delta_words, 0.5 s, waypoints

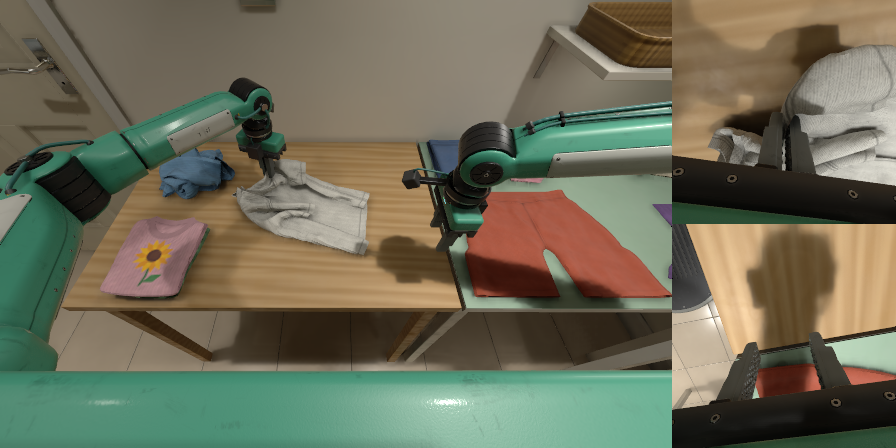R 213 463 322, -1 100 3, 1 -3 100, 49. L -187 521 572, 0 100 -2, 95 0 -33, 4. Base. Head 0 53. Camera 602, 0 80 60, 100 0 0

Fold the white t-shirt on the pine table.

R left 113 up 1 away 20 tipaway 4 L up 1 away 3 tipnear 3 ccw 2 open 1 B500500500 E499500
